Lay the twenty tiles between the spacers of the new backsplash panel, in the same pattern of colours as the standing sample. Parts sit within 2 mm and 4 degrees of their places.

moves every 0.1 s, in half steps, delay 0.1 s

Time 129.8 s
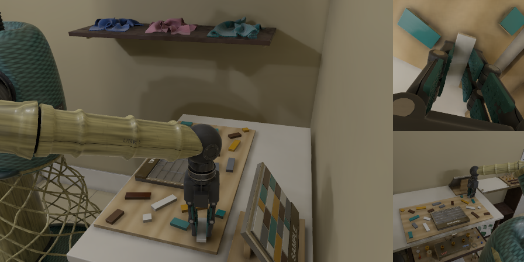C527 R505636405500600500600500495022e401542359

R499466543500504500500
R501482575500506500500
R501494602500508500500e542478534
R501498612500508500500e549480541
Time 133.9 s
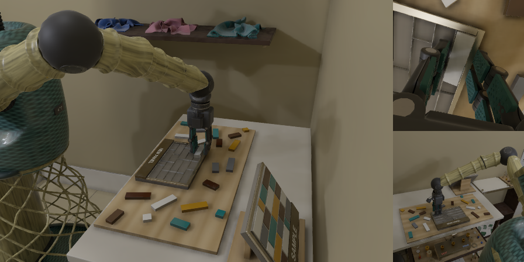C527 R505636499500600500595500470036e443526410

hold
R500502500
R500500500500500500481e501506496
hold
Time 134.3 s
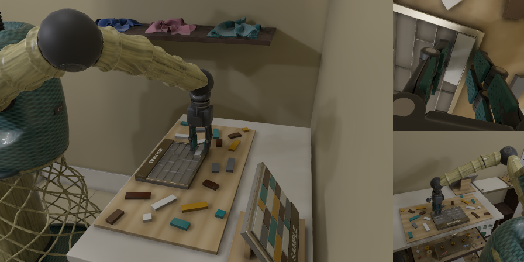C527 R505635499500600500596500471036e443526410

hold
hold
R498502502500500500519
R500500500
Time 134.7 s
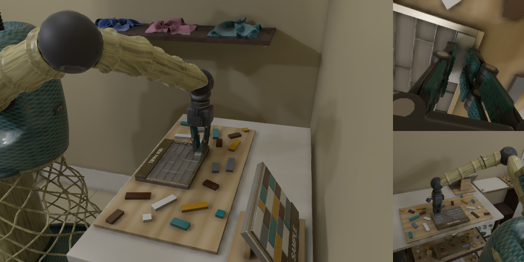C527 R505635499500600500596500471017e443527409

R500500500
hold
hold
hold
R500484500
